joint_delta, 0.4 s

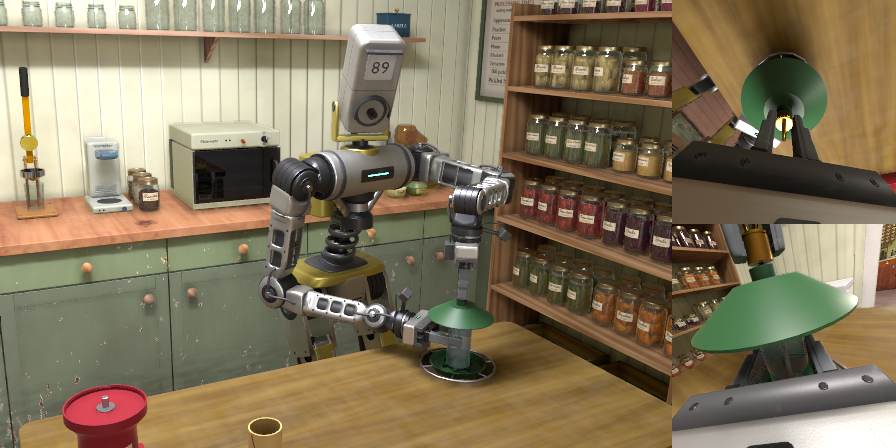R joints -13 5 -19 104 -33 0 -147, 468 -70 80, 94 34 1, 34 -94 0, 53. L joints 86 -2 -84 68 -96 95 111, 464 -72 187, 0 0 -100, 66 -75 0, 22. Torso joints 437. Base. Camera 1349 -1230 717, -73 64 -26, 66 75 2

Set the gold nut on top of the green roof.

R499495506487498510499494 L503503488499508488150490 B500500500
